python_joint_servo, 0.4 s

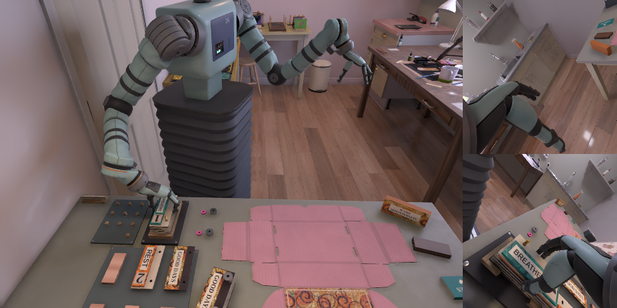R joints -44 13 43 107 100 -86 -51, 67 -479 881, 0 0 -100, 94 35 0, 53, tips 13 6 104, 20 72 105, 5 72 105. L joints 37 -1 6 104 41 -128 49, 524 184 1116, 0 0 -100, -100 0 0, 81, tips 13 10 103, 18 -89 104, 3 -90 105. Torso joints 403. Base. Camera 527 -976 1519, -34 75 -57, 92 40 -3
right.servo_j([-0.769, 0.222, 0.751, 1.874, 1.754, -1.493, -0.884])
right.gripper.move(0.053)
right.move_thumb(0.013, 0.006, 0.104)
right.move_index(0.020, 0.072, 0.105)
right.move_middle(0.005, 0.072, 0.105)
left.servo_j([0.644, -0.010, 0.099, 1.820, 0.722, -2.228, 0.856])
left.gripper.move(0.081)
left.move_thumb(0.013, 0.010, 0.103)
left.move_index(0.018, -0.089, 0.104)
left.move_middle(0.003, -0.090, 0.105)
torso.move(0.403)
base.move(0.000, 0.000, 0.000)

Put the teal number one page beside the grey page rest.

right.servo_j([-0.774, 0.211, 0.754, 1.894, 1.743, -1.484, -0.883])
right.gripper.move(0.038)
right.move_thumb(0.013, 0.010, 0.104)
right.move_index(0.020, 0.071, 0.105)
right.move_middle(0.005, 0.071, 0.105)
